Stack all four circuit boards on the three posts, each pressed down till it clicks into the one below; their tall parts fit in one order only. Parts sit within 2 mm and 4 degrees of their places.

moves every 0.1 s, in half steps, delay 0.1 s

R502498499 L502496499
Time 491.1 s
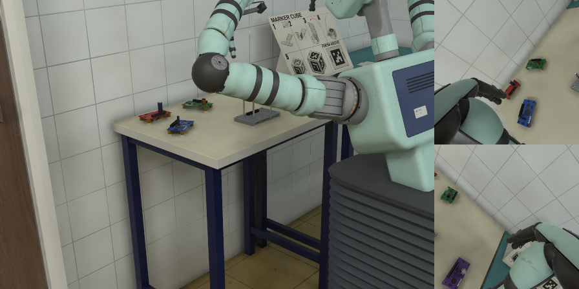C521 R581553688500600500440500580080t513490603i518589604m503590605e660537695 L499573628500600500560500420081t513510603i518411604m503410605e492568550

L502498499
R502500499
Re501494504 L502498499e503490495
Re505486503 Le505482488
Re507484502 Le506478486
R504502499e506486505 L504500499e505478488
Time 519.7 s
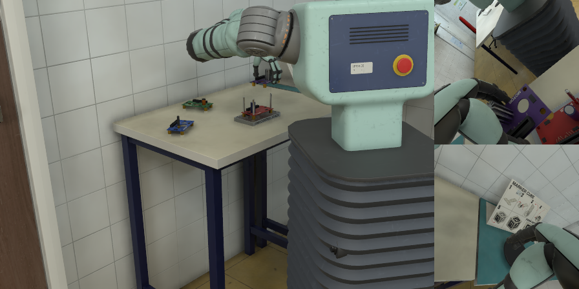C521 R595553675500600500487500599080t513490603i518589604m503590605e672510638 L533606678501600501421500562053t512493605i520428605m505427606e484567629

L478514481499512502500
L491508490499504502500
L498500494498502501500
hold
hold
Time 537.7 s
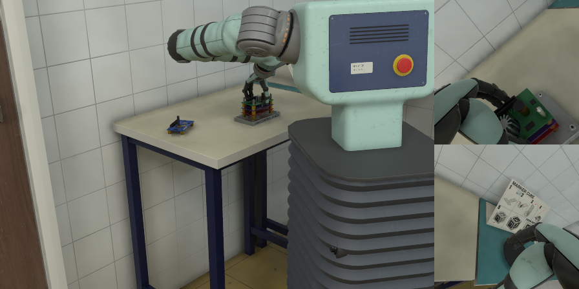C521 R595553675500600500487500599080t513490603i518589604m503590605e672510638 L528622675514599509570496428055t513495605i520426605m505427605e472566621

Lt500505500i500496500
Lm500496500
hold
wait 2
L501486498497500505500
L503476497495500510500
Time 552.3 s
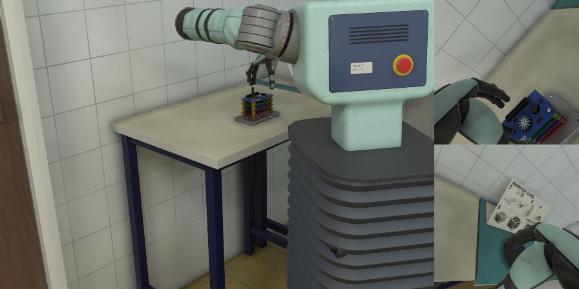C521 R595553675500600500487500599080t513490603i518589604m503590605e672510638 L530603670500600501570501429066t513500605i519421605m505422605e477548628

L462410492
L435432490498500501500
L411456488
L405468488
L413474488e446502434
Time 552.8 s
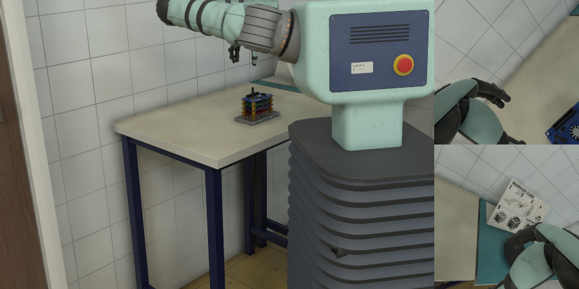C521 R595553675500600500487500599080t513490603i518589604m503590605e672510638 L514587668500600500570500429066t513500605i520422605m505422605e466539618

L435480490
L458486493
L480492497
hold
hold
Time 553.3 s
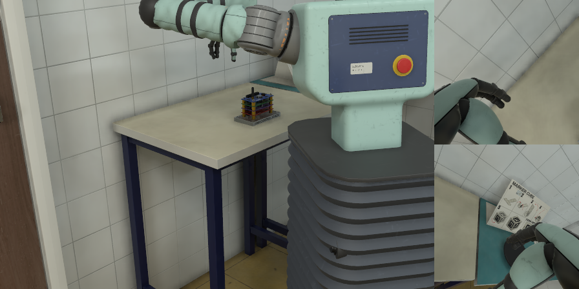C521 R595553675500600500487500599080t513490603i518589604m503590605e672510638 L501584667500600500570500429066t513500605i520422605m505422605e457539605

hold
hold
hold
L501496498
hold
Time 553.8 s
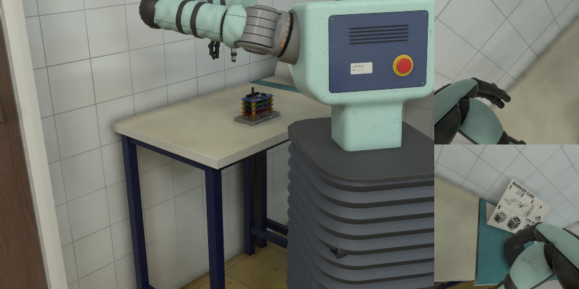C521 R595553675500600500487500599080t513490603i518589604m503590605e672510638 L501584667500600500570500429066t513500605i520422605m505422605e457539605

hold
hold
hold
hold
hold
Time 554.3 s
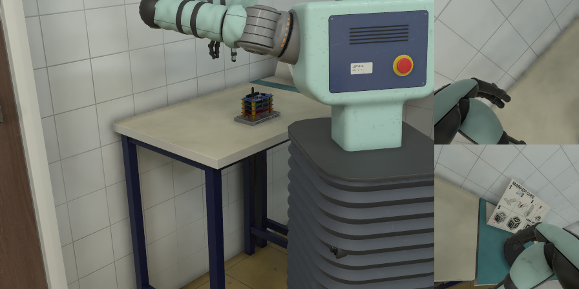C521 R595553675500600500487500599080t513490603i518589604m503590605e672510638 L501584667500600500570500429066t513500605i520422605m505422605e457539605

done
